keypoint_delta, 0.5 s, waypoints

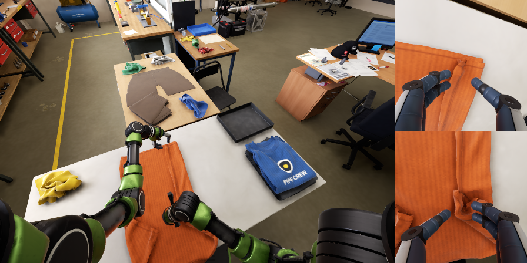R -82 785 136, 8 98 20, 91 -15 37, 37, tips 0 -28 145, 12 27 147, -12 27 146. L -209 792 528, 21 97 10, 85 -23 48, 37, tips 0 28 145, 12 -27 146, -12 -27 147. Base. Head 0 52. Camera 867, 0 79 62, 100 0 0

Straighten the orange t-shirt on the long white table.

R524468516476496498486504502t500499501i500500500m500500500 L488451458478508505468499501t500500500i500499500m500500500 B500500500 E500500
